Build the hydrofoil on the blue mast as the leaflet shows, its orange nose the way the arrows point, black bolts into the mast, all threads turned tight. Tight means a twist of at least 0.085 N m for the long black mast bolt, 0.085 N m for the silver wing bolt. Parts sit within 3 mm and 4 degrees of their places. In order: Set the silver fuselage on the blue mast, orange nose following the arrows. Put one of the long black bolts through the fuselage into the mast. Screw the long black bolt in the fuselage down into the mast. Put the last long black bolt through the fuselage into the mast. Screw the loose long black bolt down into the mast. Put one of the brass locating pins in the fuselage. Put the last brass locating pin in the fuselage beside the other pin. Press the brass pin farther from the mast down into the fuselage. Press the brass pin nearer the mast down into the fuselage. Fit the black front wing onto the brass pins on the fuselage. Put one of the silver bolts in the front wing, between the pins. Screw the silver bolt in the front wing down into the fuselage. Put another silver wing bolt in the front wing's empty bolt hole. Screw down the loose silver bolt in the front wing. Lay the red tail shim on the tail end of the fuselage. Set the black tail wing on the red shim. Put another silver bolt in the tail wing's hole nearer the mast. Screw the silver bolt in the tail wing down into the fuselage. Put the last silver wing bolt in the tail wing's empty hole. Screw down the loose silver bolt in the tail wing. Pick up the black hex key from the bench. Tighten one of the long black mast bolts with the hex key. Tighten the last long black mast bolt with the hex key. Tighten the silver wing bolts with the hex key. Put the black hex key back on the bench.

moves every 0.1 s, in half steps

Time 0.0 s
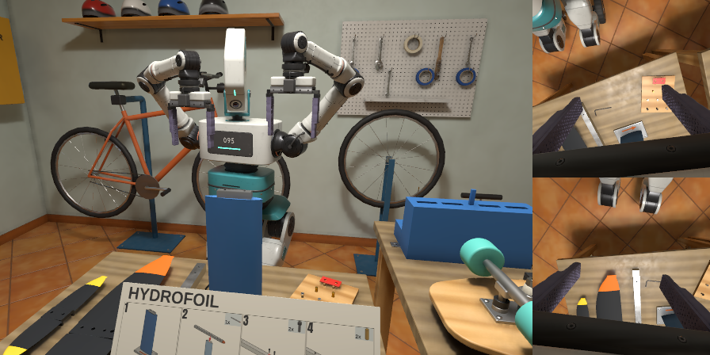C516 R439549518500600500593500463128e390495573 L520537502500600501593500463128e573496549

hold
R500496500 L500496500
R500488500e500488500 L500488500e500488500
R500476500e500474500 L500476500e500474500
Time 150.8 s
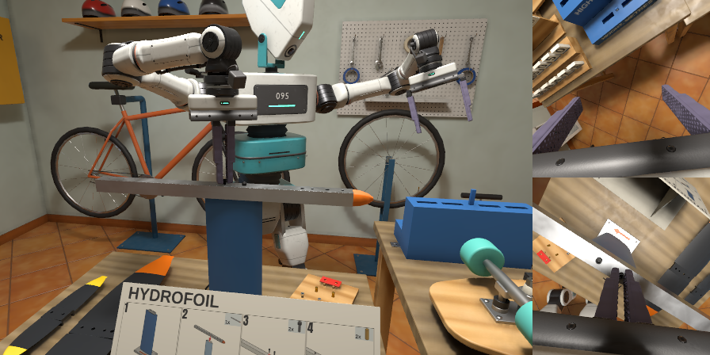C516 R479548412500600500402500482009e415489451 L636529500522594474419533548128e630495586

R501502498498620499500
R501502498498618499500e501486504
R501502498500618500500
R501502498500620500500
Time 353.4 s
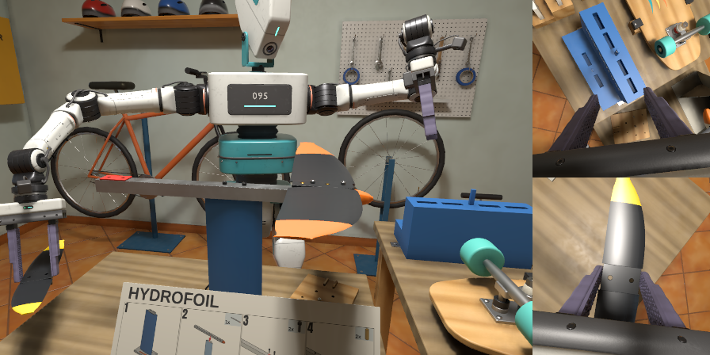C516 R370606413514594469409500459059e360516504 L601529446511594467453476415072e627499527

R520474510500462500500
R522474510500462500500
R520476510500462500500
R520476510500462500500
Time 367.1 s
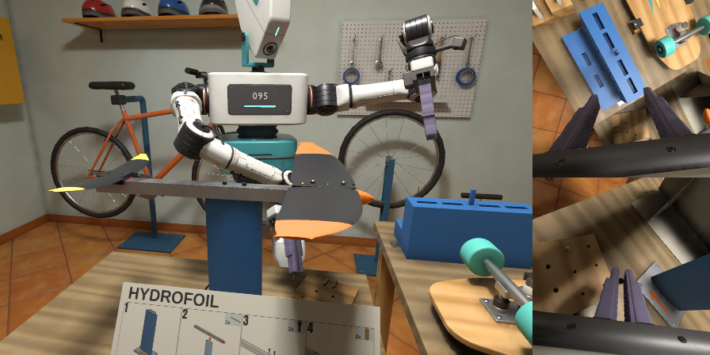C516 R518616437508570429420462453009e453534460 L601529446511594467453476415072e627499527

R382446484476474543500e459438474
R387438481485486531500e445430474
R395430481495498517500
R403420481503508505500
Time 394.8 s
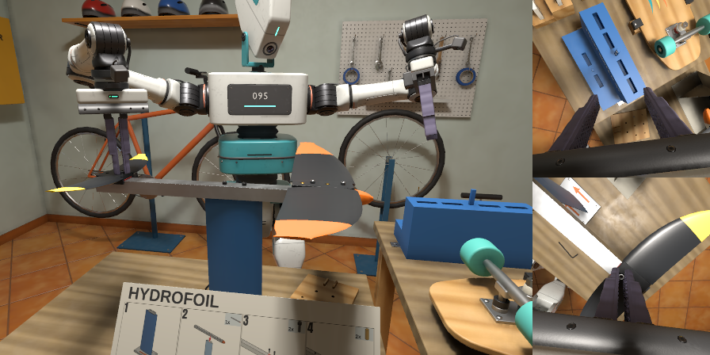C516 R422546420500600500406500465008e378488481 L601529446511594467453476415072e627499527

R501502502502620501500
R501502502500620500500
R501502502500620500500e501488504
R501502502500620500500
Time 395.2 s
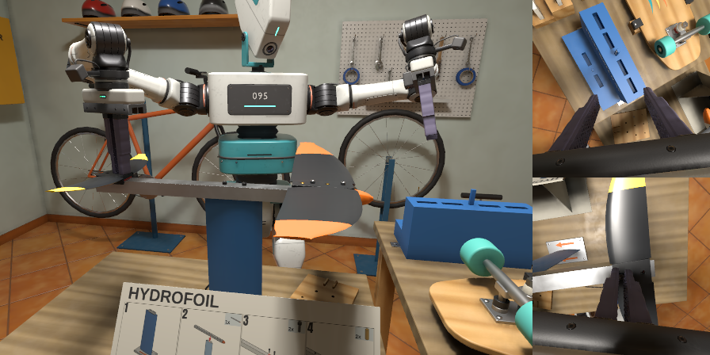C516 R422546420500600500415500552008e378486481 L601529446511594467453476415072e627499527

R501502502502620499500
R501502502502618499500e503488503
R501502502500618500500
R501502502500620500510
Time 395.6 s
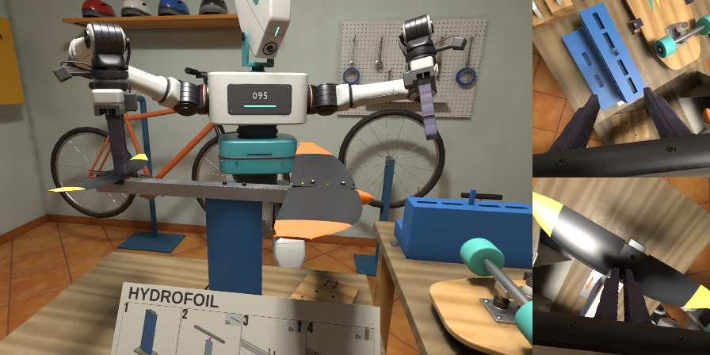C516 R422546420500600500487500599008e379484482 L601529446511594467453476415072e627499527

R502502501502620501508
R502502501502604501500
R502502501500520500500e501494502
R502502501501430498500
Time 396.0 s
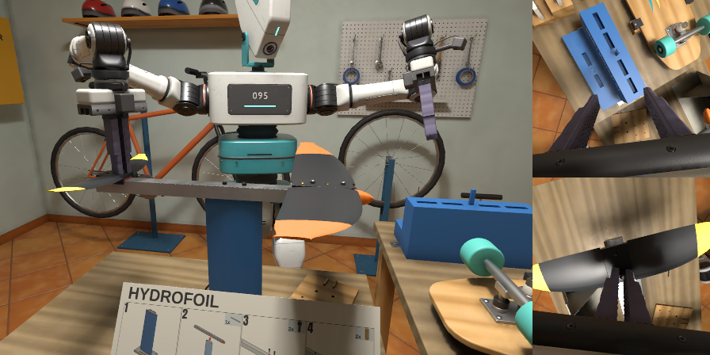C516 R422546421500600500545500589008e379482482 L601529446511594467453476415072e627499527

R502502501501388498500
R502502501500378500500
R502502501500376500500e499508498
R502500501500378500500
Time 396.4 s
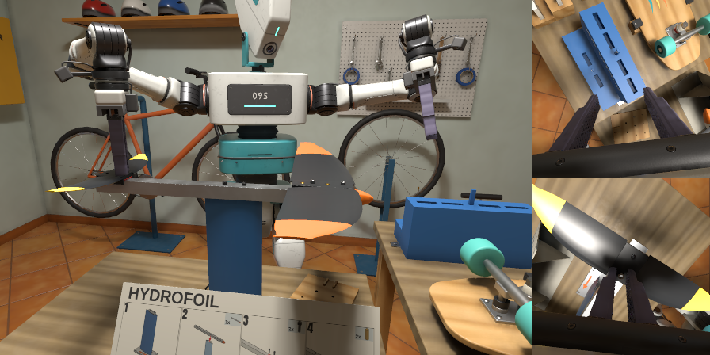C516 R422546421500600500461500592016e379484482 L601529446511594467453476415072e627499527

R500500500500380500500
R500500500501380498500
R498500499501380498500
R498500499498380499500e498504499
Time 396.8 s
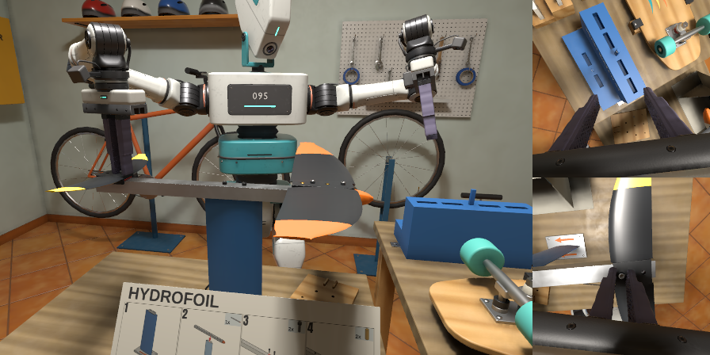C516 R422546421500600501404500527016e378487481 L601529446511594467453476415072e627499527

R500500500498380499500
R502500501500380500500
R500500500500380500500
R501500498500380500500
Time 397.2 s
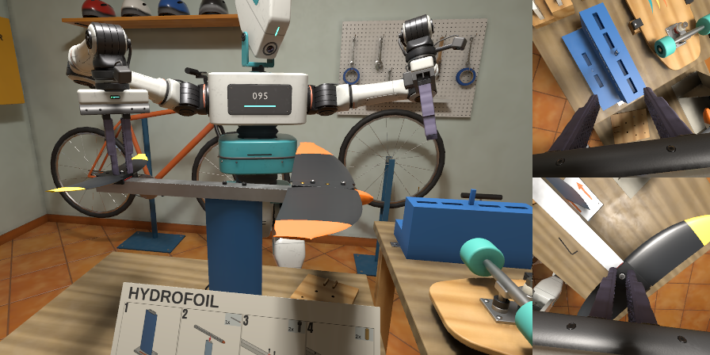C516 R422546421500600500419500441016e378489481 L601529446511594467453476415072e627499527

R500500500500380500500e501504498
R500500500500380500500
R500500500500380500500
R500500500500380500500
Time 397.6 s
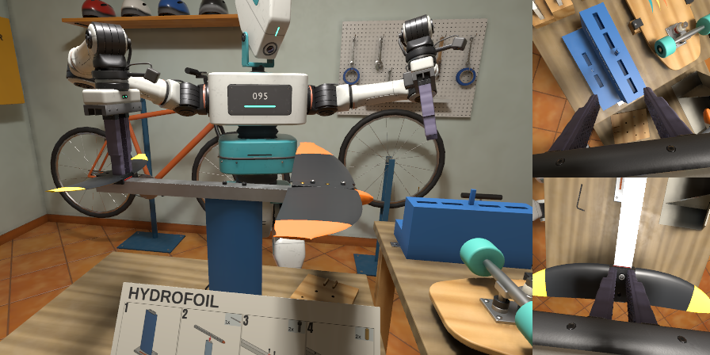C516 R422546421500600500496500400016e378491480 L601529446511594467453476415072e627499527

R500500500500380500500e501502498
R500500500500380500500
R500500500501380498500
R500502500500380500484
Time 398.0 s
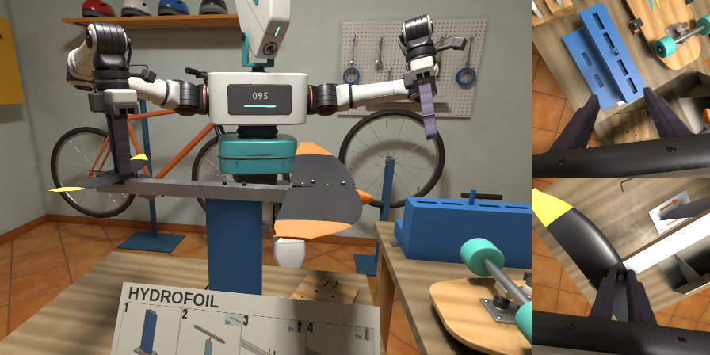C516 R422546421500600500576500435016e377492480 L601529446511594467453476415072e627499527

R498500499500380500500e501502498
R500500500500388500500
R500500500500430500500
R500500500500474500500
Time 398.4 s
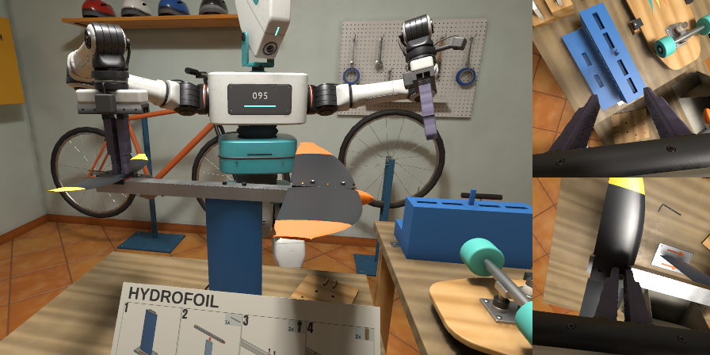C516 R422546421500600500600500503009e377493479 L601529446511594467453476415072e627499527

hold
hold
hold
hold
R500500500500550500500
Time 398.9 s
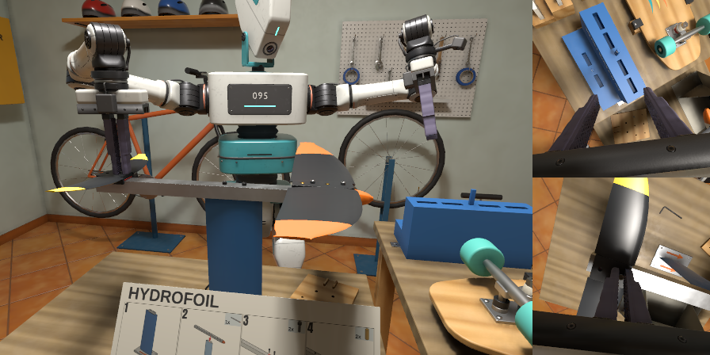C516 R422546421500600500600500505009e377493479 L601529446511594467453476415072e627499527

R500500500500600500500
R500500500500618500500e501490502
R500500500500620500500
R500500500500620500500
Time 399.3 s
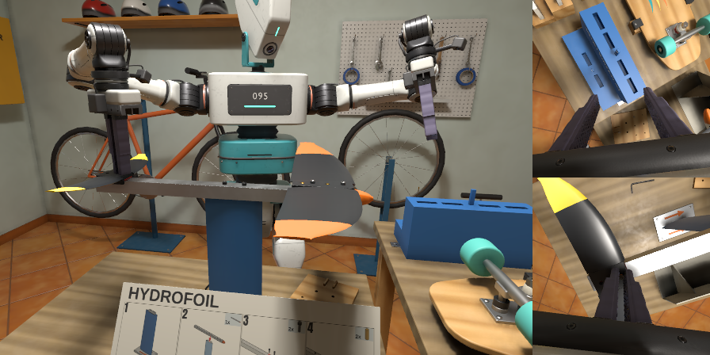C516 R422546421500600500573500431009e377492480 L601529446511594467453476415072e627499527

R500500500500620500500
R500500500502620501500e501490502
R500500500502620501500
R499500502500620500500
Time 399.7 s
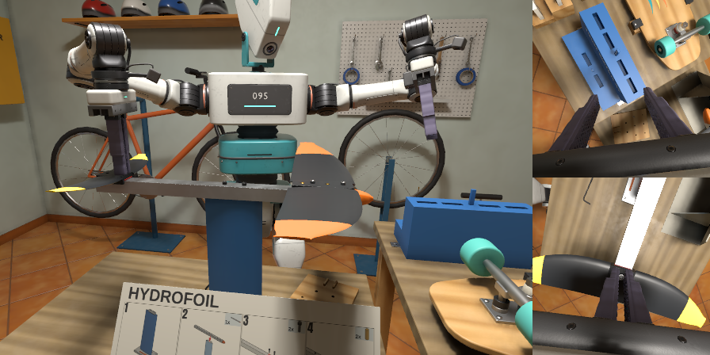C516 R422546420500600500492500400009e378490480 L601529446511594467453476415072e627499527

R499500502500620500500e501490502
R499500502500620500500
R499500502502620501500
R499500502502620501500
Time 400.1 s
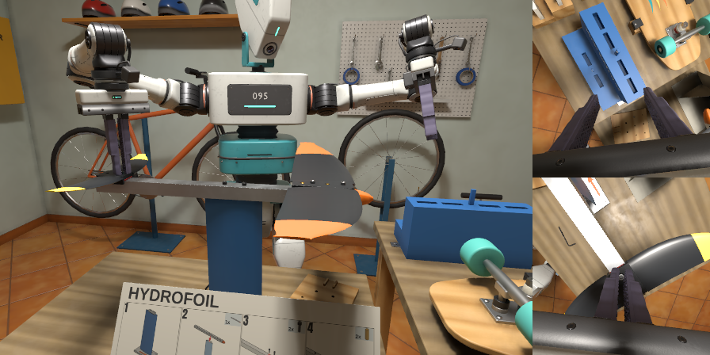C516 R422546420500600500417500445009e378489481 L601529446511594467453476415072e627499527

R499500502500620500500e501488504
R501500502500620500500
R501500502500622500500
R502500501502622501500
